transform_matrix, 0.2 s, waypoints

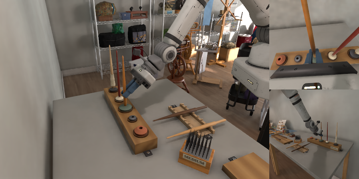R 729 269 916, 70 31 -65, 41 -91 0, 10. Camera 651 905 1258, 6 -89 -45, -100 -5 -3
matrix: 0.588 0.407 0.699 0.729 0.265 -0.914 0.309 0.269 0.764 0.004 -0.645 0.916; gripper: 0.010

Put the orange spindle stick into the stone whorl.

matrix: 0.589 0.407 0.698 0.730 0.265 -0.914 0.308 0.269 0.763 0.003 -0.646 0.916; gripper: 0.022
